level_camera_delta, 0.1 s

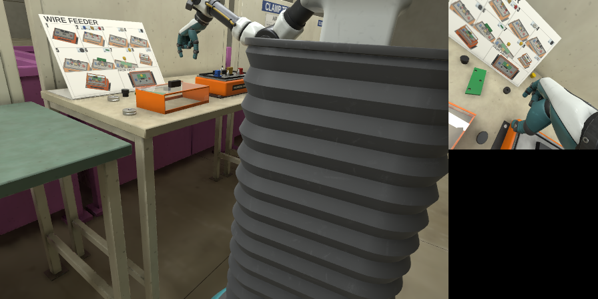R -141 84 1174, 0 100 0, -81 0 59, 38, tips 15 10 124, 15 83 125, 7 44 74, -10 40 66, -21 39 60. Base. Camera 1089, 2 38 92, 100 -6 0

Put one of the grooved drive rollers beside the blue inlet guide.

R500500500500500500501t500500500i500501500m500500500r500500500l500500500 B509558534
